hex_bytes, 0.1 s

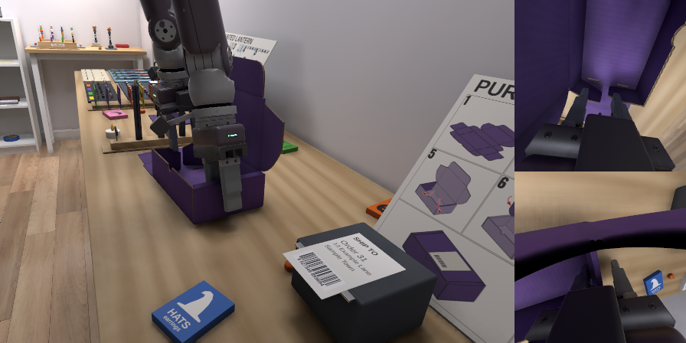R -35 278 505, 16 96 -24, 54 -29 -79, 40. L -137 249 705, 10 99 7, -84 12 -52, 44. Base. Camera 318, 3 40 91, 100 -6 0

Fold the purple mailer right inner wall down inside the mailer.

8058147E97A78097C689380080080080080080086F800800800
